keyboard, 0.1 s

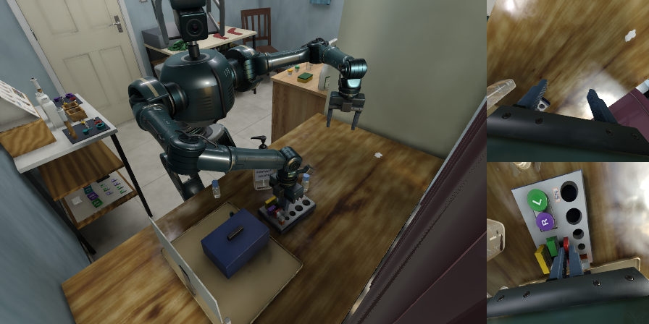R 109 679 558, -1 100 -1, 62 0 -78, 7. L 342 510 799, 0 100 0, 96 0 -29, 78. Base. Camera 744, -3 65 76, 100 5 0

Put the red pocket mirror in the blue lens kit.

R> z7
